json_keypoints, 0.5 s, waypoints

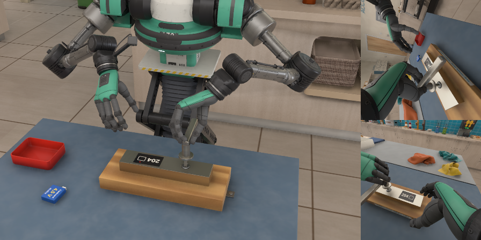R 496 -7 165, 0 50 -87, 100 0 0, 79, tips 15 -1 125, 21 94 125, 4 94 125, -12 95 122, -28 96 107. L 540 173 154, 49 0 -87, -2 100 -1, 13, tips 16 -34 123, 21 -62 126, 5 -62 126, -12 -49 118, -28 -57 109. Base. Camera 1385 382 752, -82 -22 -53, -27 96 1
{"right": {"points": [496.1, -66.5, 268.6, 445.9, -6.8, 164.8, 545.3, -6.3, 164.6], "thumb": [15.1, -0.5, 124.8], "index": [21.1, 93.9, 125.2], "middle": [4.0, 94.0, 125.4], "ring": [-12.4, 95.1, 121.7], "little": [-28.0, 96.2, 106.5]}, "left": {"points": [480.9, 173.0, 258.0, 540.0, 190.0, 153.6, 540.5, 156.9, 153.8], "thumb": [15.9, -33.8, 123.5], "index": [21.0, -61.5, 125.6], "middle": [5.2, -62.0, 125.8], "ring": [-12.2, -49.3, 118.5], "little": [-27.8, -57.3, 109.0]}, "base": [0.0, 0.0, 0.000]}

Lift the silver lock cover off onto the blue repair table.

{"right": {"points": [528.6, -2.9, 241.3, 483.1, 57.3, 137.6, 573.6, 57.5, 137.5], "thumb": [15.2, 4.1, 124.9], "index": [21.1, 90.4, 125.7], "middle": [4.0, 91.8, 125.4], "ring": [-12.4, 94.5, 121.7], "little": [-28.2, 96.1, 106.1]}, "left": {"points": [480.6, 255.3, 289.4, 539.7, 265.7, 185.0, 540.0, 245.7, 185.1], "thumb": [18.0, -61.4, 111.6], "index": [20.1, -43.1, 118.2], "middle": [4.2, -49.0, 119.8], "ring": [-12.2, -52.5, 120.5], "little": [-27.7, -58.8, 109.0]}, "base": [-0.1, 0.7, 0.000]}
